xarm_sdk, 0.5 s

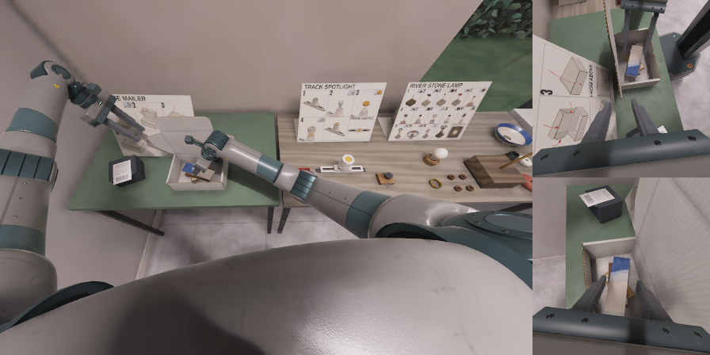R 608 214 100, 28 50 -82, 88 -48 0, 69. L 722 420 226, -6 -39 -92, -99 16 0, 47. Base. Camera 121 -8 784, 48 -9 -88, -18 -98 0
right.set_servo_cartesian([608.0, 214.2, 99.8, 179.7, -35.1, 61.3])
right.set_gripper_position(461)
left.set_servo_cartesian([721.7, 420.3, 226.2, -179.9, -23.1, -99.1])
left.set_gripper_position(309)
base.move(0.0, 0.0, 0.0)

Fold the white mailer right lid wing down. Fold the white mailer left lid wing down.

right.set_servo_cartesian([605.7, 135.8, 208.5, 179.8, -32.5, 65.9])
right.set_gripper_position(360)
left.set_servo_cartesian([721.8, 419.9, 226.4, -179.9, -23.0, -99.1])
base.move(-0.1, 0.0, 0.0)
